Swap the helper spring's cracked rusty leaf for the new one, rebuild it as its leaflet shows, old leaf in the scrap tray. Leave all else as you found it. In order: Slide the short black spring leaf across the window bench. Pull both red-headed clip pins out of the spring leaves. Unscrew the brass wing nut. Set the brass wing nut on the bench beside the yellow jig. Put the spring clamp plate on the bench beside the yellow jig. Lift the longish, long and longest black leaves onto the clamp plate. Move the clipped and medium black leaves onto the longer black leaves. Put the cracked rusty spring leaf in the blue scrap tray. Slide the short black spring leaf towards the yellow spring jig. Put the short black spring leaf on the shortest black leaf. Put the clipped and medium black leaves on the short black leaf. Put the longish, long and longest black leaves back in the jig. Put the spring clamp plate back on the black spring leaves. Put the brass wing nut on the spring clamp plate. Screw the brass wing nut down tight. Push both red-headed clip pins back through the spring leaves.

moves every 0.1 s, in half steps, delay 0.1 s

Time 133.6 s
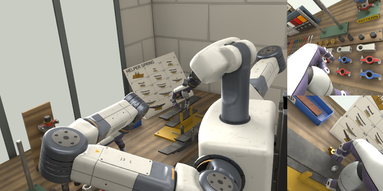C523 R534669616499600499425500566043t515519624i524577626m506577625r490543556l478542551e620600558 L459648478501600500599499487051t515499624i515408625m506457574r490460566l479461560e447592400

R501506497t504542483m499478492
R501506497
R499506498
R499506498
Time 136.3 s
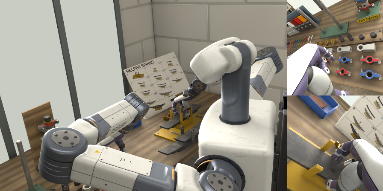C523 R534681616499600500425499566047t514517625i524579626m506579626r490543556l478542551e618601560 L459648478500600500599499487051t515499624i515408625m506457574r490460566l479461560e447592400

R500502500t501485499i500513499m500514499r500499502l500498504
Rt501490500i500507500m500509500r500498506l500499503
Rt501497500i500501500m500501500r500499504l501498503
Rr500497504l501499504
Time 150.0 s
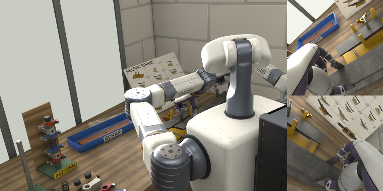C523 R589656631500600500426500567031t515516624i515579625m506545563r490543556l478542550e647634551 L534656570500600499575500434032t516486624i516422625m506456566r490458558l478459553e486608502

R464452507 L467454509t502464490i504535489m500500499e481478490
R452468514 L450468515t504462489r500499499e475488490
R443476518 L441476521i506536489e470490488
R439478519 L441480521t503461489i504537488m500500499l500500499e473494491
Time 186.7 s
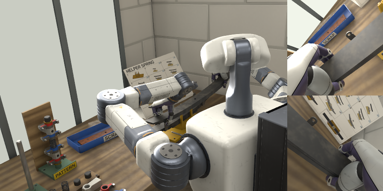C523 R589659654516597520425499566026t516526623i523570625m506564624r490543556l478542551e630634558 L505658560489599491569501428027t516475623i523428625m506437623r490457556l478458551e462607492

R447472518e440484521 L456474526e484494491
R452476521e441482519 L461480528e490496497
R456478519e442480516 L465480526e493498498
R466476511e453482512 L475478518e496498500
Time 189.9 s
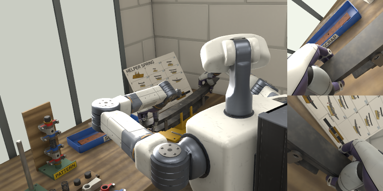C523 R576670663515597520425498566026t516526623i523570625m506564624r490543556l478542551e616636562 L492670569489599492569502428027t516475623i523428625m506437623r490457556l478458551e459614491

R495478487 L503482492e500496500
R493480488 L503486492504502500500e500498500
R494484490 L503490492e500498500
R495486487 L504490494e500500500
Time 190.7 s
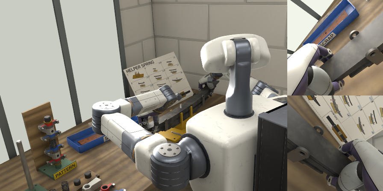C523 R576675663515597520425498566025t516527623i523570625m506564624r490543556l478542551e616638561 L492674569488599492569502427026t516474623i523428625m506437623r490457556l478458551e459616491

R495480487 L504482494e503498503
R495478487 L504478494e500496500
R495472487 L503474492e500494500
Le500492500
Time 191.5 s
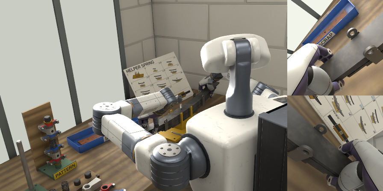C523 R576677663515597521425497566025t516527623i523570625m506564624r490543556l478542551e616639561 L492676569488599492569503427026t516474623i523428625m506437623r490457556l478458551e459617491

Le500494500
Le499488498
hold
hold
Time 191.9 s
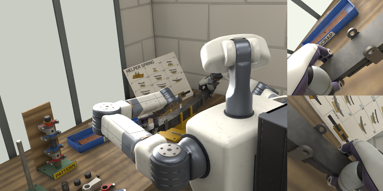C523 R576677663515597521425497566025t516527623i523570625m506564624r490543556l478542551e616639561 L492676569488599492569503427026t516474623i523428625m506437623r490457556l478458551e459617491

R496486491t503530488i498483495m500487494 L503488492t503469489i499516496m500512495
Rt501512497i499493499m500495498 Lt501488497i500506499m500505498
R496484491t500499500i500501500m500501500 Lt500501500i500499500m500499500
Rt500498500i500503500m500503500 Lt499502500i499498500m500498500
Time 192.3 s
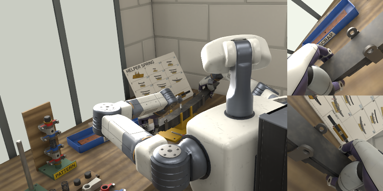C523 R576677663514597522425496566028t516525624i523571625m506565624r490543556l478542551e616639561 L492677568488599493569504427030t517476623i524426625m506435624r490457556l478458551e459617492

Rt500497500i500504500m500504500 L502486495t499504500i499497500m500496500
R496488491t500486500i500515500m500517500r500499502l500500502 Lt499515500i500485500m500481500r500501502l500501501
Rt499481500i500520500m500521499r500498506l500499503 Lt499520500i500481500m500477499r500502506l500502505
Rt499482500i500514500m500520499r500499504l501497504 Lt499514501m499478499r500501504l500501504
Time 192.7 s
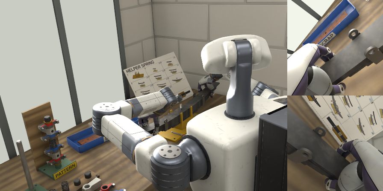C523 R575675662514597522425496566051t516515624i523582625m506579625r490542557l478542552e616639561 L492675568488599494569504427052t516486624i523416625m506421625r490458557l478459551e459617491

Rt499494500i500502500m500508500l501498505 Lt500505500i500499500m500492500r500503504l501501506
Rt500501500i500496500m500498501r500498504l500500503 Lt500499500i500506500m500502501r500502504
Rl500500503 Lt500498500m500506501l501501504
Ll500500502
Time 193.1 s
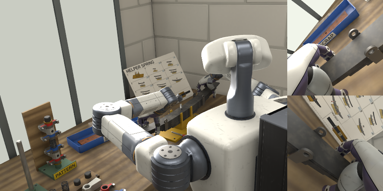C523 R575675662514597522425496566069t515505624i523589625m506590625r490540563l478540557e616639561 L492675568488599494569504427069t515494624i523411625m506410625r490461564l479461558e459617491

Rm500498500r500500502 Lr500499501
R500498500l501500501 L500498500r500499501
R501498502r500501501 L499498503r500499501
Rr500501501 Le499490498
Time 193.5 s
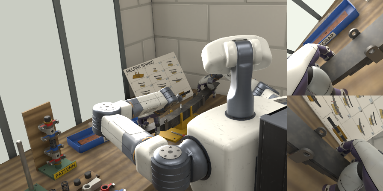C523 R576675662514597522425496566067t515506624i523588625m506587625r490540565l479539559e616639561 L492675568488599494569504427066t515494624i523412625m506413625r490460565l478461560e459617491

R499496503 L498496501
R499496503 L498496501
R499496503 L498496501
L498496501
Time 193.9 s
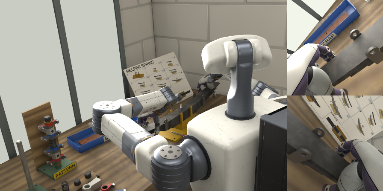C523 R575674662514597522425496566067t515506624i523588625m506587625r490540566l479539559e615638561 L492674568488599494569504427066t515494624i523412625m506413625r490460566l478461560e459616491

R499496503 L498496501
R499494503499500498500 L498494501499500498500
R499492503 L498490501
R498486501 L498480501
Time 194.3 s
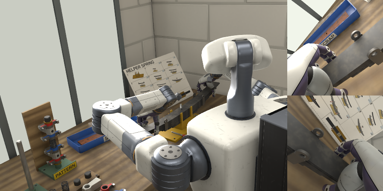C523 R575674663515597521425497566067t515506624i523588625m506587625r490540566l479539559e614637562 L492673568489599494569503427066t515494624i523412625m506413625r490460566l478461560e459615491

R498476501 L500470500
R500460500 L502454499
R501446497 L502440499498502501500
R501440485496500501500e515472501 L507440495499512503500
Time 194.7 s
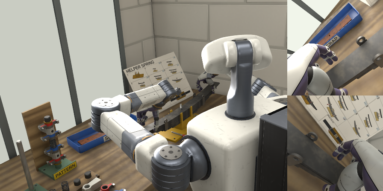C523 R575668663515597521425497566067t515506624i523588625m506587625r490540566l479539559e613635562 L492666568489599494568503427066t515494624i523412625m506413625r490460566l478461560e458613491

R500446466494500502500 L516448492500524504500
R500466440491500505500 L524468484499536509500
R499486419488500509500 L531482481498544511500
R501498408487500510500 L533492481498548511500e483482483
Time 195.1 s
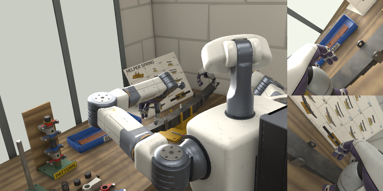C523 R575658651512598516425498566067t515506624i523588625m506587625r490540566l479539559e625635560 L496657566482598496549506413066t515494624i523412625m506413625r490460566l478461560e456606488

R499502404487500510500 L533492481500550511500
R498502400487500510500 L532492477500552511500
R498502400487500510500 L532492477498552511500
R496504401485500510500 L533492479498552511500
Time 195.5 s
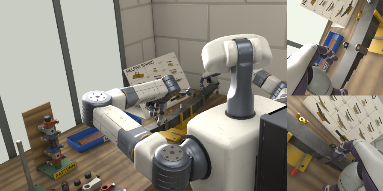C523 R574658631505599508425499567067t515506624i523588625m506587625r490540566l479539559e640638553 L502655562473596504514508401066t515494624i523412625m506413625r490460566l478461560e452604484

R495508405487500510500 L533492479498552511500
R487522417490500506500 L533494479498550511500e485488482
R475540426491500505500e536502475 L532494477498550511500
R463556437 L532494477498550511500
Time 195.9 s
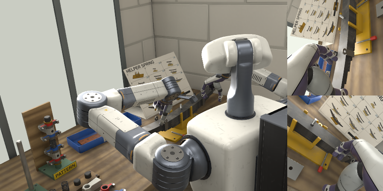C523 R571663612501600501426500567067t515506624i523588625m506587625r490540566l479539559e650639547 L509653557468594514476506403066t515494624i523412625m506413625r490460566l478461560e449602481

R458566448 L531492479500552511500
R459572456 L529494480500550511500
R467570464 L527494481499546509500
R480558476 L522494485498536507500
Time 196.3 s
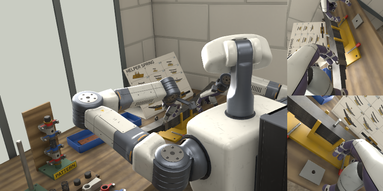C523 R563677603500600500426500567067t515506624i523588625m506587625r490540566l479539559e651643545 L515652554467591525443502418066t515494624i523412625m506413625r490460566l478461560e446601478

R491540488 L515496490498526505500
R497520497 L509498495499512503500
L502500499500504500500
hold
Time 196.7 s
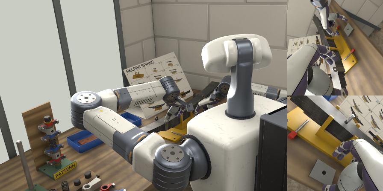C523 R562683601500600500426500567067t515506624i523588625m506587625r490540566l479539559e651645544 L518651552468590528434500425066t515494624i523412625m506413625r490460566l478461560e446601478

hold
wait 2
R500508500t500502500i500499500
R500516500t500508501i500496501m500497500r500500499
R500526500t500502500i500499500m500499500r500500501
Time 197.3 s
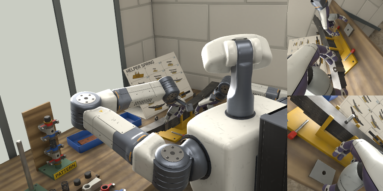C523 R562684601500600500425500567065t515507624i523587625m506587625r490540566l479539559e651646544 L517651552468591528434500425066t515494624i523412625m506413625r490460566l478461560e446601478

R500532500i500499500m500499500r500500501
R500534500
R500530500t500499500
R500526500
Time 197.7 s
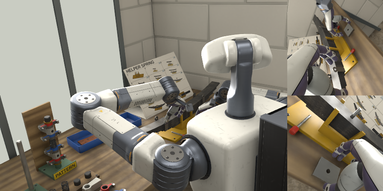C523 R562690601500600500426500567062t515508624i523586625m506586625r490540567l479539559e651648543 L517652552468591528434500425066t515494624i523412625m506413625r490460566l478461560e446601478

R500522500r500500499
R500514500
R500510500
hold
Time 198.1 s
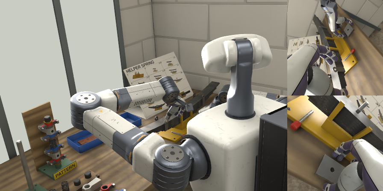C523 R562694601500600500425500567062t515508624i523586625m506586625r490540566l479539559e651649543 L517652552468591528434500425066t515494624i523412625m506413625r490460566l478461560e446601478

hold
hold
Rt500506500i500495500m500495500
hold
Ri500495500m500495500
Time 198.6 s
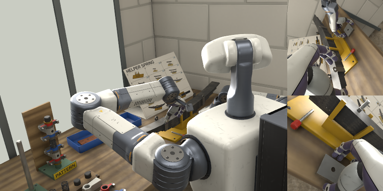C523 R562694601500600500425500567057t515511624i523583625m506583625r490540566l479539559e651649543 L517651552468591528434500425066t515494624i523412625m506413625r490460566l478461560e446601478

Rt500504500i500495500m500495500
Rt500504500i500495500m500495500
Rt500504500i500495500m500495500
Rt500501500i500499500m500499500
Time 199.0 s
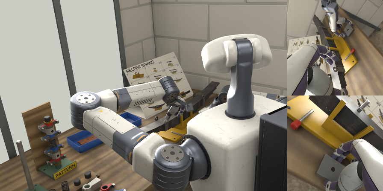C523 R562694601500600500425500567048t515515624i523578626m506578626r490540566l479539559e651649543 L517652552468591528434500425066t515494624i523412625m506413625r490460566l478461560e446601478

Rt501510499i500496499m500496499r500500499l500500499
Rt501520496i499491498m500491497r500500497l500500497
Rt502526494i499488498m500488496
Ri499488498r500500497l501500497
Rt502526494i499486498m500487497r500500497
Rl501501498
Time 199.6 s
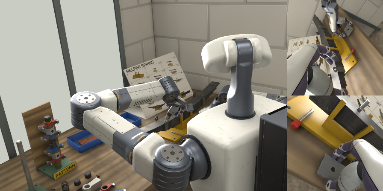C523 R562694601500600500425500567044t515517624i523577625m506577625r490540562l479539556e651649543 L517651552468591528434500425066t515494624i523412625m506413625r490460566l478461560e446601478

Rr500500497l500501498
hold
Rr500501497l500500498
R500498500
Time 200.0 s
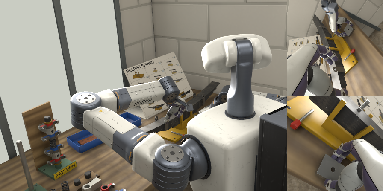C523 R562694601500600500426500567044t515517624i523576625m506577625r490540559l479540553e651649543 L517652552468591528434500425066t515494624i523412625m506413625r490460566l478461560e446601478

R500492500l500501498
R500478500r500501499
R500458500
R498438501
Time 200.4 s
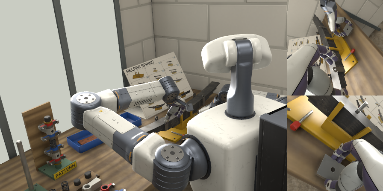C523 R562691601500600500426500567044t515517624i523576625m506577625r490541557l478541551e651648543 L517652553468591528434500425066t515494624i523412625m506413625r490460566l478461560e446601478

R498416501r499501499
R499404498
R500400500
R489406504e479476523
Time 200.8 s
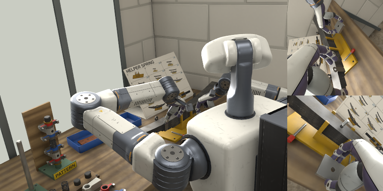C523 R562672601500600500426500567044t515517624i523576625m506577625r490542556l478541551e650643546 L517652552468591528434500425066t515494624i523412625m506413625r490460566l478461560e446601478

R473420513e459482533
R452444525
R433466537
R422480543
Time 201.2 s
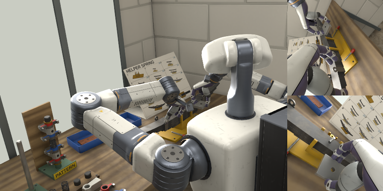C523 R553660606500600500425500567044t515517624i523576625m506577625r490542556l478541551e639641553 L517651552468591528434500425066t515494624i523412625m506413625r490460566l478461560e446601478

R422490541
R430496536
R441502530
R454504524
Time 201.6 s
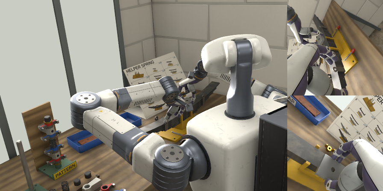C523 R538659614500600500425500567044t515517624i523576625m506577625r490542556l478541551e622642559 L517652552468591528434500425066t515494624i523412625m506413625r490460566l478461560e446601478

R470504516
R482500509
hold
hold
